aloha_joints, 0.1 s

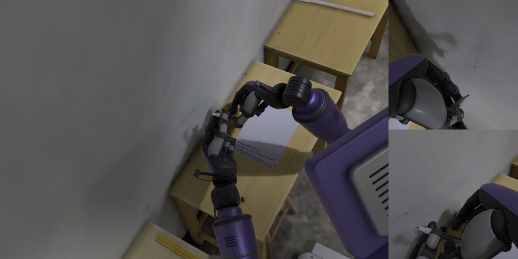R joints 22 13 -1 130 12 -103 86, 752 -337 920, 45 59 -67, 54 -78 -32, 14, tips 29 53 196, 30 111 198, 11 76 129, -17 71 116, -37 68 104. L joints 30 -4 -43 89 35 -31 127, 778 -310 941, 19 -91 36, -64 16 75, 8, tips 26 -69 217, 41 -103 218, 11 -103 219, -18 -75 98, -39 -73 89. Torso joints 410. Camera 194 469 2432, 37 -39 -85, -85 -51 -14
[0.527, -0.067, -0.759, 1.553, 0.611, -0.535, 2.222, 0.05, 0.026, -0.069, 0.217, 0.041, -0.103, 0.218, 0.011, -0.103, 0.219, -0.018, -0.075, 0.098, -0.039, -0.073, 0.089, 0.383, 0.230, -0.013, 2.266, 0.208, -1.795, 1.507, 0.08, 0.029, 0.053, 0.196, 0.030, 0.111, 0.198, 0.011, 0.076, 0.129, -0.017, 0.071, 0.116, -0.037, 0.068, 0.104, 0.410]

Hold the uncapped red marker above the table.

[0.527, -0.067, -0.759, 1.553, 0.610, -0.535, 2.222, 0.00, 0.028, -0.090, 0.209, 0.039, -0.094, 0.215, 0.010, -0.093, 0.213, -0.018, -0.076, 0.097, -0.038, -0.073, 0.089, 0.402, 0.253, 0.044, 2.312, 0.261, -1.864, 1.491, 0.08, 0.029, 0.054, 0.196, 0.030, 0.110, 0.198, 0.011, 0.076, 0.130, -0.017, 0.071, 0.116, -0.037, 0.068, 0.104, 0.410]
